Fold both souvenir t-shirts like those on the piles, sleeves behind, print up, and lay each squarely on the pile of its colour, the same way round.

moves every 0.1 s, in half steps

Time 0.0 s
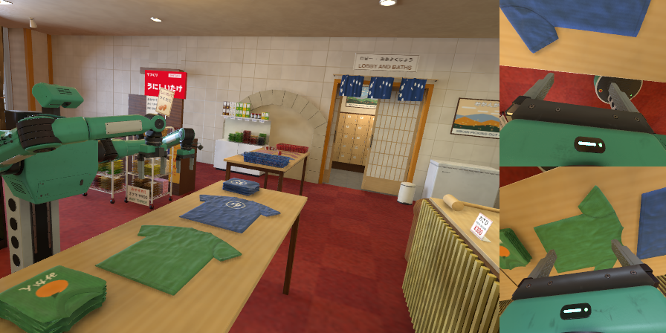C512 R410575528500600500541500591110e344533462 L417597646500600500458501409110e355572708

R497498499 L497498499
R493500493 L495498489
R488502481499500498494 L492498476499500498494
R483506466498500494500 L488496458497502495500
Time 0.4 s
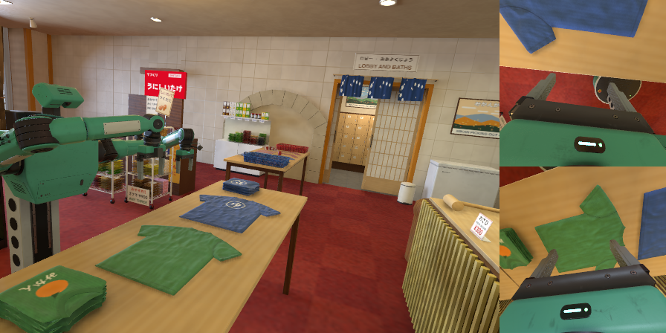C512 R409576525501600499541500591104e344533461 L417597642501600500458500409104e356572708

R477510456497500492494 L485496443497502492494
R472514444497498492500 L484498430497502492500
R468518435496498490493 L481500417495502492493
R464524428496498490500 L479504407494502490500
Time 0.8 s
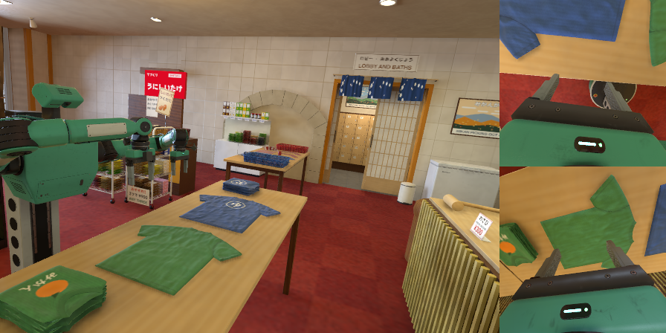C512 R403580513508600497540499592091e337535449 L413597626507600497456500410091e361568705

R462528425495498489493e477508463 L475506400493502488493e538452474
R463530426494500487500e448512436 L475506400493502488500e540444470
R463532431496500486492e445516435 L477506403493502488493e543446463
R466536434496498486500 L476514406493502488500
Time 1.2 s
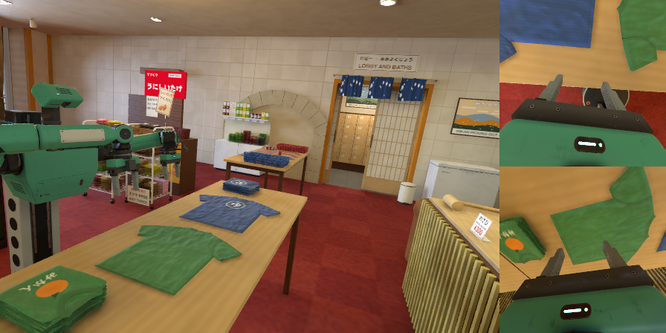C512 R396587497518598493539499592076e325537434 L408600605516598492455500411077e369557699

R470538438494498487493 L480516411493502488493
R471538443495498489500 L482518415493504488500
R475540449495498489493 L481518417493504488493
R477544453494498487500 L481520422491504486500e540450444
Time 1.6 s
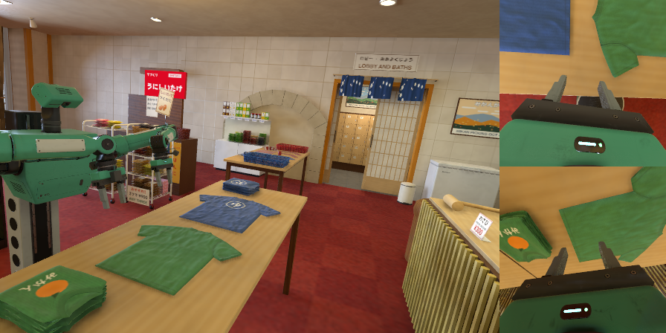C512 R391596485527596490537499593062e315543424 L405604587524596487453500412063e379547689

R478546457494498487492 L482522426491502486493
R479544463494500487500 L483522432493502488500e538454436
R482546468494500487493 L483526435493504488493e536454430
R486550474494498487500 L484528441494504487500e536462430
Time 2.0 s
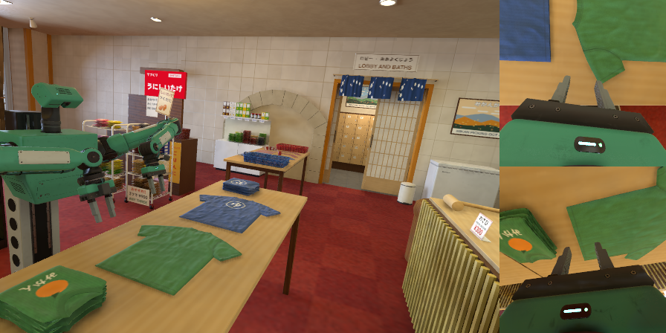C512 R387607478536592486537499593047e306549417 L401610573533593482451500413049e387536675

R489550479494498487493 L484530444493502488493e531462426
R492550484494498487500 L486532447493502488500e530466424
R494550490494498487500 L487532454493504488496
R495552496496500490500 L488534458494504490500
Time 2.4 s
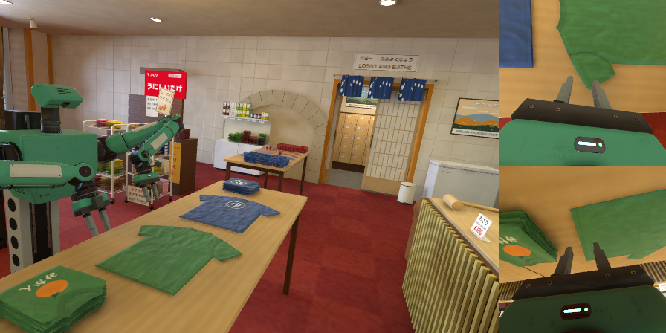C512 R386618474545588483535500593040e303555414 L399617562540589477450500414038e394530660

R497556499498500494500 L490540461495502492500
R501556502e511526503 L493546467496500493500
R502556503499500498497 L493556474
R504550507499500498497 L493558481
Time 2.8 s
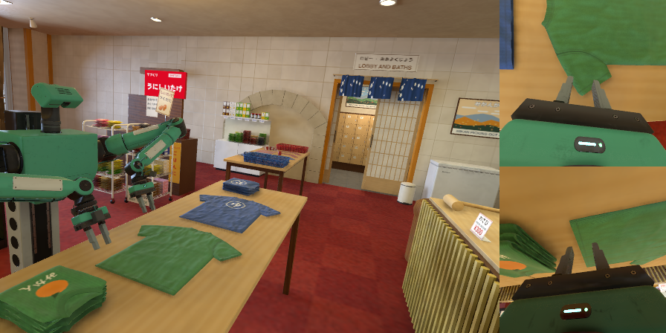C512 R387631475547587482535500593037e304561414 L397629555543587474449500414038e402534646

R504544507 L493554485
R504534507 L495542489
R504524507 L496530493
R502514506 L496518498
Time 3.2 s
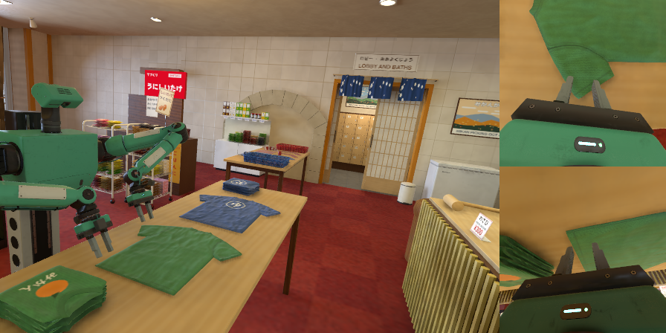C512 R388638476547586482536500593037e307566415 L397637553543587474449500414038e406540639

hold
hold
L498498501
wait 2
R497496499 L498498501
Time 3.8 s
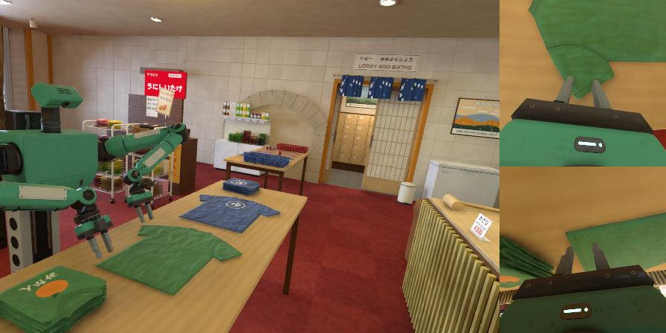C512 R388638476547586482536500593037e308566415 L397638553543587474449500414038e406541639

L498496501
hold
L498498501
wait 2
L502498503502500499500
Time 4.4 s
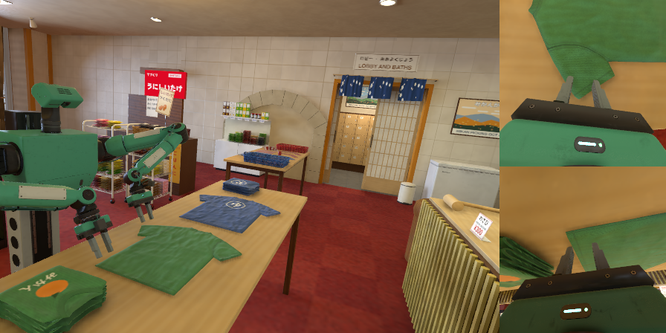C512 R388638476547586482536500593037e307566415 L397638553543587474449500414038e406541639

L508494509502498496500
L518488517502494496500
L527482528501492494500
L535476537502490492500e484478531
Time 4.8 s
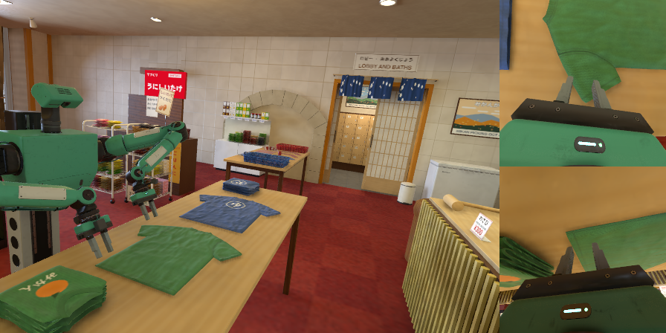C512 R388638476547586482536500593037e307566415 L402635557547585478453503412038e405539642

L540472545505488490500e481472533
L547466553507486489500e475470539
L551462562505482490500e469470545
L552456571504480488500e465468553
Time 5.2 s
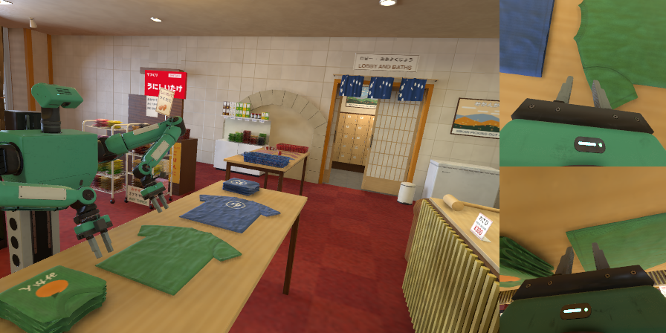C512 R388638476547586482536500593037e307566415 L412628569556582487464509407038e399533652

L552452578504478488500e461472558
L549450585504476488500e455476564
L544450588503474489500e451480564
L539450591503472489500e449486565
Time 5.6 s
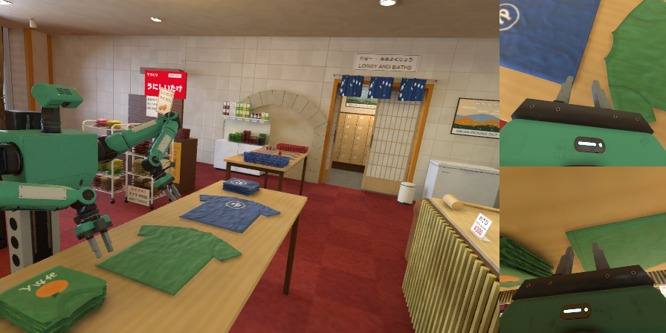C512 R388638476547586482536500593037e307566415 L423617588564577499482514403038e389527666

L533450593501472490500e446492567
L524456591498472494500e446498567
L517460591497474495500e445510566
L509466586497474495500e446518565
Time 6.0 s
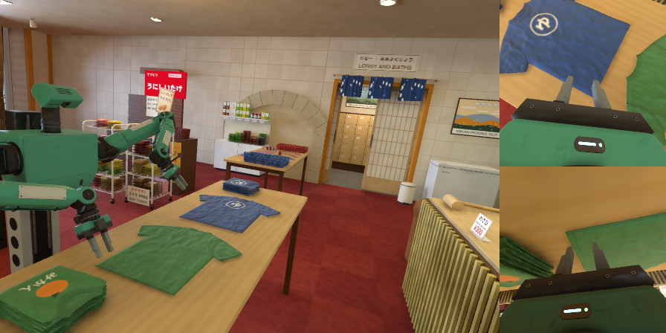C512 R388638476547586482536500593037e307566415 L428608607566574511502512401038e376528682

L501474580494474499500e449526561
L497482570493476500500e453532556
L492488559491480501500e458538550
L489494550490482504500e464544544
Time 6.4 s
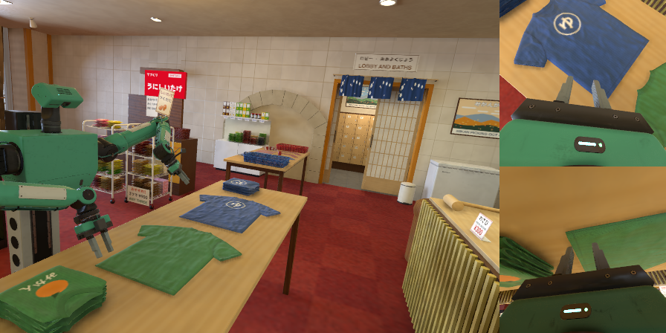C512 R388638476547586482536500593037e307566415 L428605622564575516519506402038e365536696

L485498540489486505500e467548537
L485504528489488505500e474552533
L485506517490490506500e484552527
L485508510488492507500
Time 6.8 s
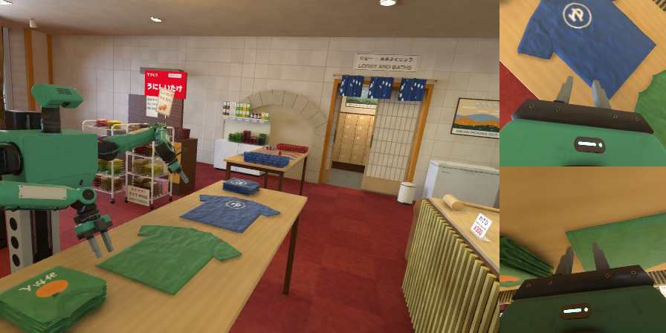C512 R388638476547586482536500593037e307566415 L425607627559580515527498404038e358548704

L485510502488496507500e491552515
L486510497490498506500e496550512
L486508492492498505500e503548505
L488506489492500505500e505548504
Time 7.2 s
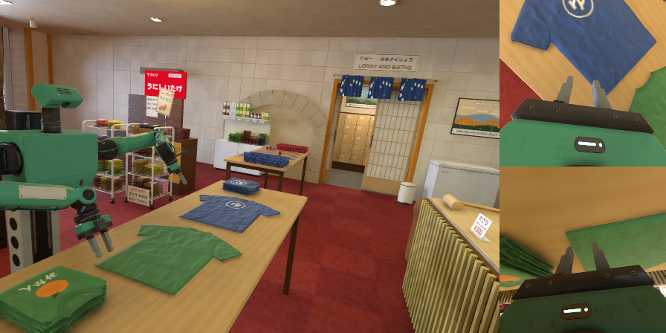C512 R388638476547586482536500593037e307566415 L423609626555583510529492405038e357558707

L490506488493502504500e505546504
L490504488495502503500e507538500
L490504488495502503500e510534496
L493502488495502503500e507532500
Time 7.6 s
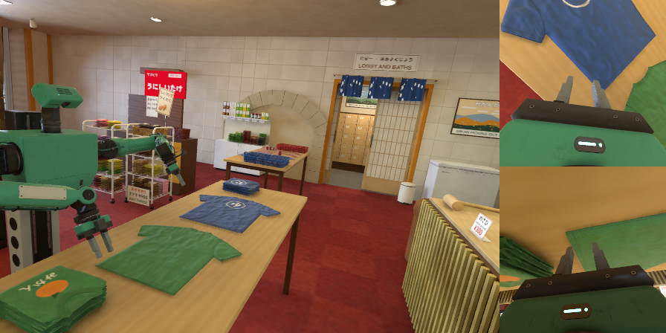C512 R388638476547586482536500593037e307566415 L421610623552585505528489405038e358565707

L496498493e506524498
L495500496e503518498
Le502514496
L497498499
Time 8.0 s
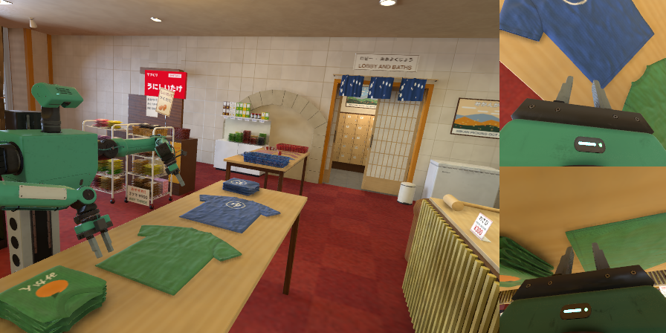C512 R388638476547586482536500593037e307566415 L421611622552585504527488405038e358568707

hold
hold
hold
hold
Le498496501
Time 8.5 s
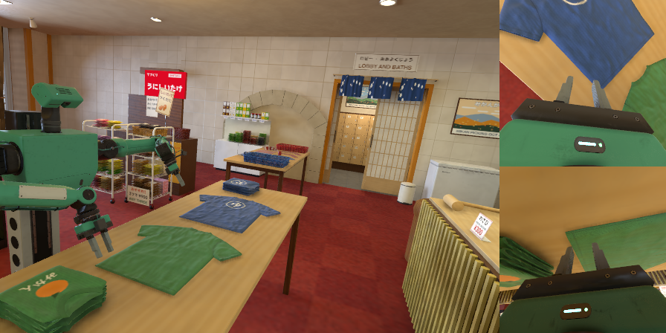C512 R388638476547586482536500593037e307566415 L421610622552585504527488405038e359569706

L495496503e498490501
Le497490502
Le500502500
Le501508502
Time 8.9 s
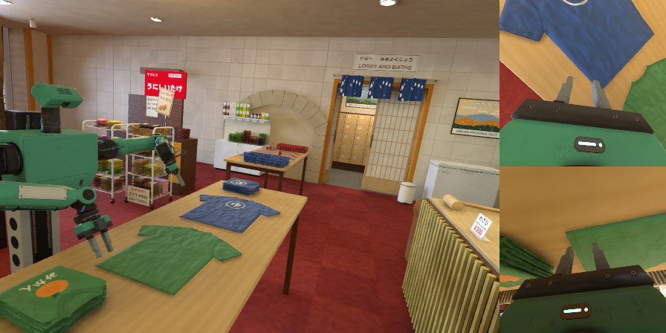C512 R388638476547586482536500593037e307566415 L421610623552585504527488405038e358566707

Le501508502
Le501508502
hold
hold
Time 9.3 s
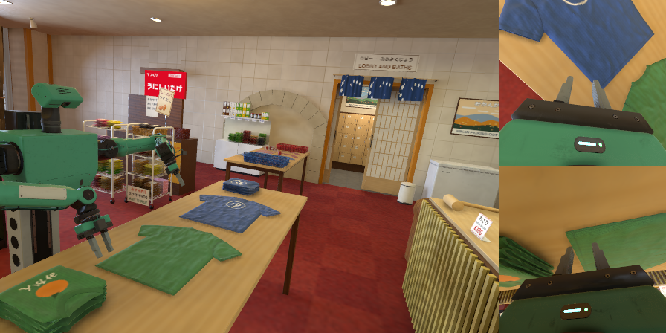C512 R388638476547586482536500593037e307566415 L421610623552585504527488405038e358566707

L496500498498500501500
L494506494498502501500
L494512490497502502500
L494516483495504503500
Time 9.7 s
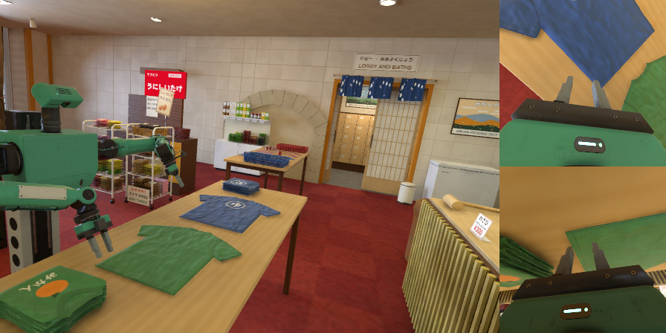C512 R388638476547586482536500593037e307566415 L420612621551586502526486405038e359568707

Re499500503 L493522478495504503500e515540493
L491526470493506504500e518538491
L489528460490508504500e521544484
L487532449492510505500e529552482
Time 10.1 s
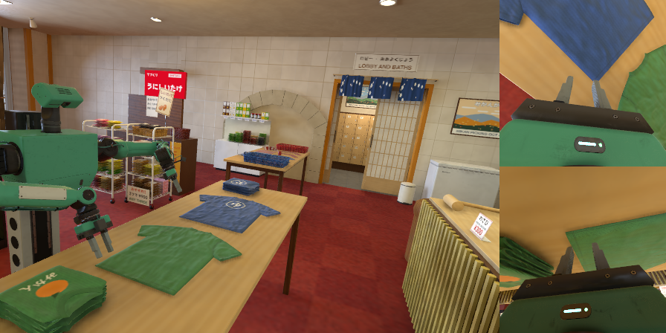C512 R388638476547586482536500593037e307567415 L419619614548588494522482404038e362576705

L486532440492512505500e537550472
L484528430493516504500e544552465
L479528421493518504500e548544463
L475526416493520504500e550538456
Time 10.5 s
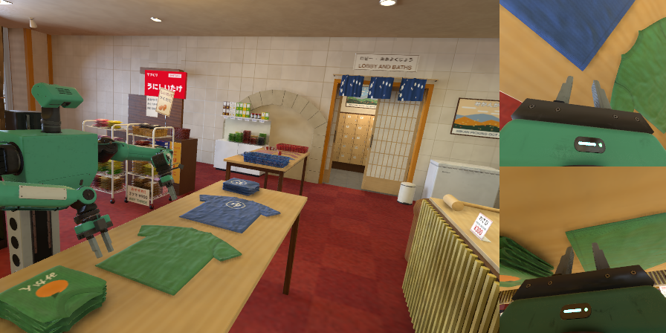C512 R388638476547586482536500593037e307567415 L416626598543589484512477403038e371586698

L472522411495524503500e555532449
L468518409497526499500e560522441
L467514410499526498500e561516436
L465512411501528497500e562506433
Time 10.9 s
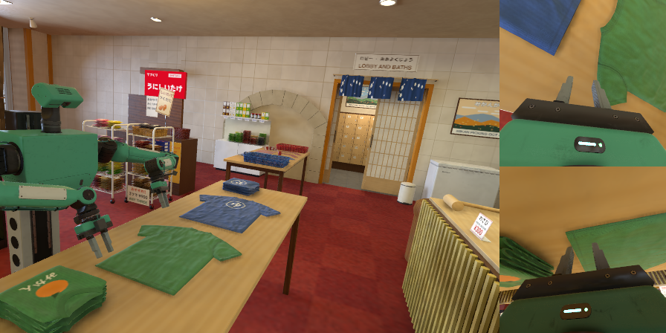C512 R388638476547586482536500593037e307567415 L410630579539589475493476403038e383592686

L464508416504528495500e562494433
L462506425506528494500e558482430
L464506435507528493500e552474432
L468506445509526492500e547470435
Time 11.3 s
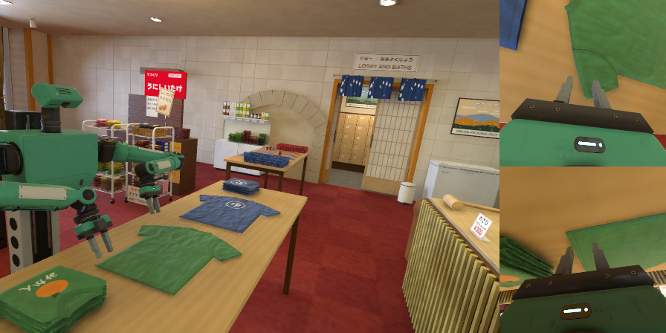C512 R388638476547586482536500593037e307566415 L402632563538588472472482406038e396588671

L472504452510524489500e543464437
L475502461510522489500e536458442
L479504471511520491500e529462449
L484502479511516491500e523464455
